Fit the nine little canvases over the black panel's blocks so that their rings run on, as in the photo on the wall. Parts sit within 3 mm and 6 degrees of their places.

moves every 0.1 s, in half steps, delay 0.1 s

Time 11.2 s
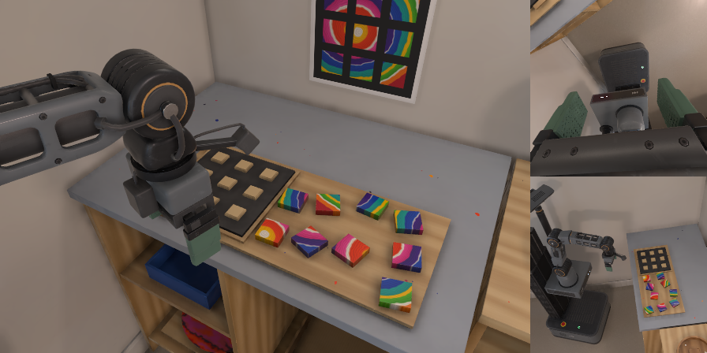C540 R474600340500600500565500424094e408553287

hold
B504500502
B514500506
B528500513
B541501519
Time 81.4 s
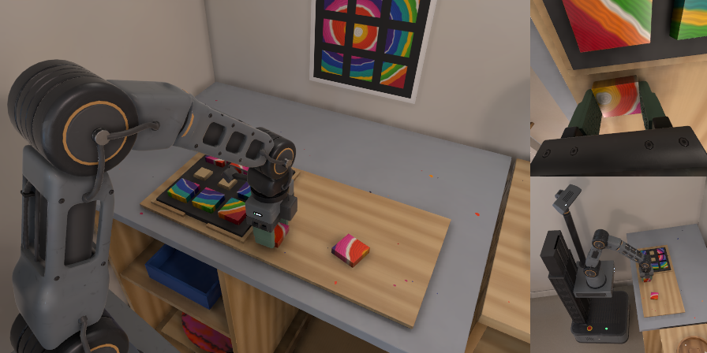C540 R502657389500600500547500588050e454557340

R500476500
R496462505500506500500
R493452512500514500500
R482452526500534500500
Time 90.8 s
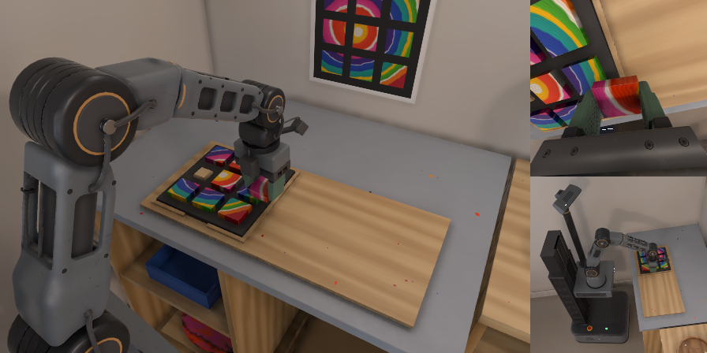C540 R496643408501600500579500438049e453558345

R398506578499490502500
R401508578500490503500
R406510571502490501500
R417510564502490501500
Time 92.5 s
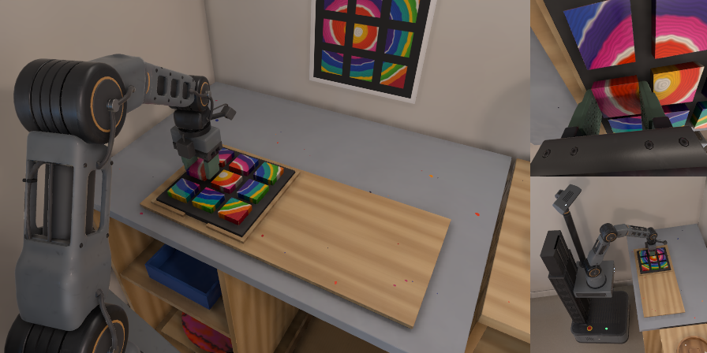C540 R463652434500600500586500448049e444564361

R500512500
R500508500
hold
hold
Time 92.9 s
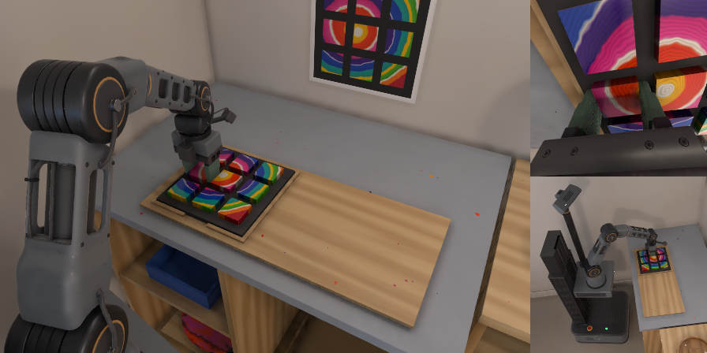C540 R463654434500600500586500448049e445564361

R500500500
hold
hold
hold
R500500500500500500510
R500500500500500500507
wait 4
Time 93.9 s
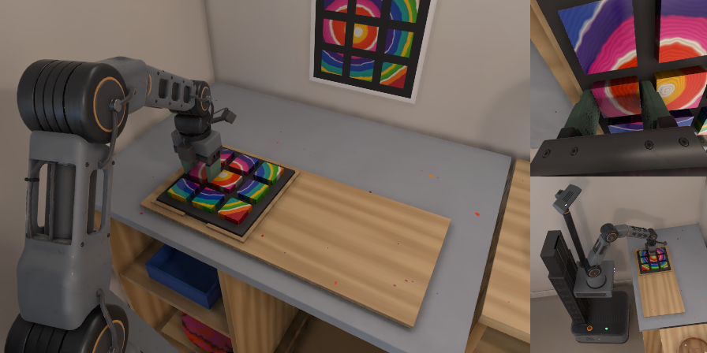C540 R463654434500600500586500448056e445564361

R500494500
R500478500
R500458497
R492438491
R477424477498500499537
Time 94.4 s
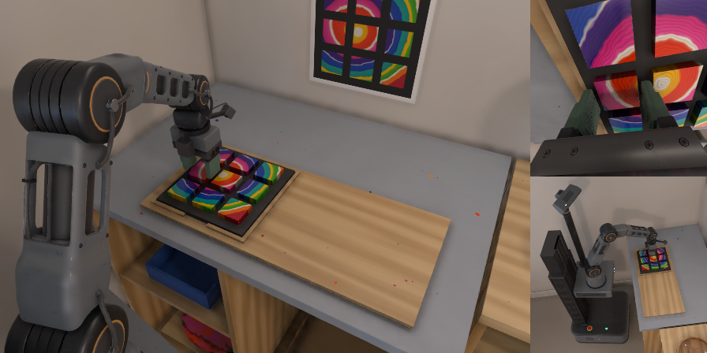C540 R463649434500600500586500448056e444563360

R453418453
R432420431500500500500
R422424418
R425436421
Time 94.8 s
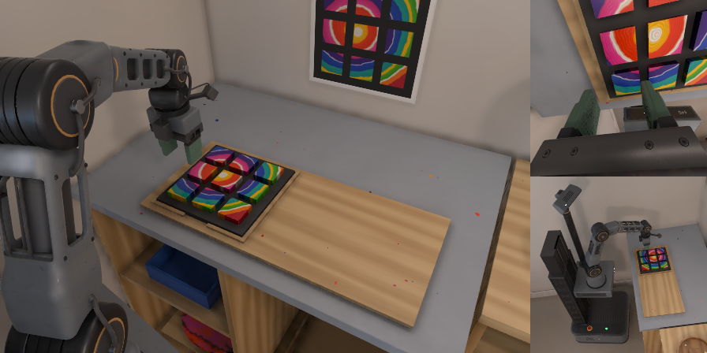C540 R451630423500600501586500448065e437554340

R446462443
R467484467
R485498486
R495500496
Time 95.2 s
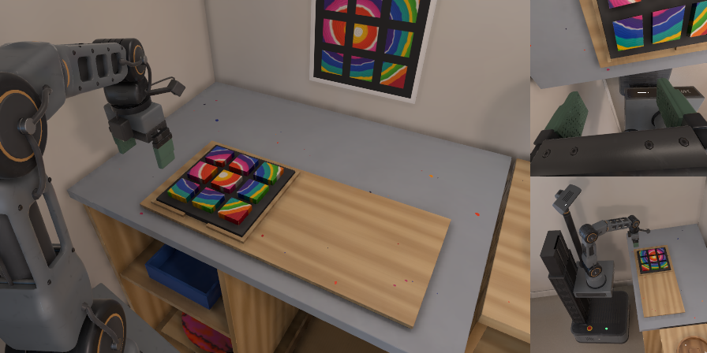C540 R441623412501600501586500448093e435552330

hold
hold
hold
hold
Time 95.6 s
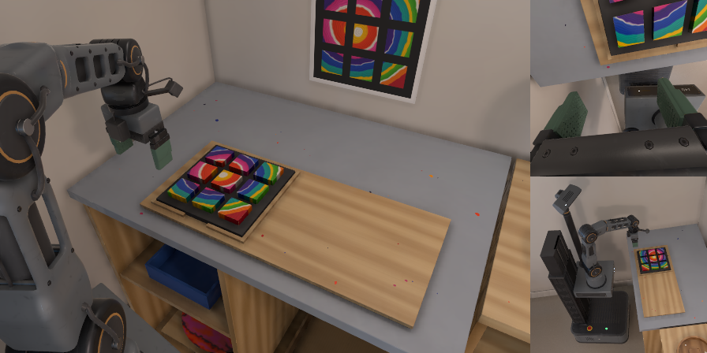C540 R441623412500600500586500448093e435552330

hold
hold
hold
hold
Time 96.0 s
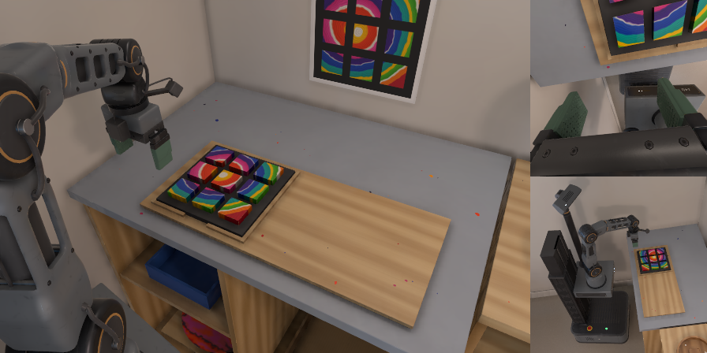C540 R441623412500600500586500448093e435552330

hold
hold
hold
hold
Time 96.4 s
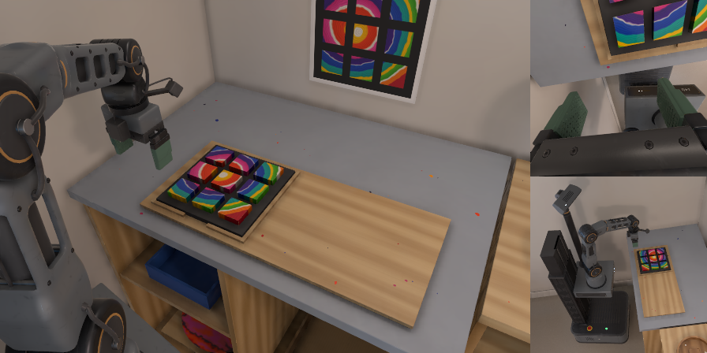C540 R441623412500600500586500448093e435552330

done
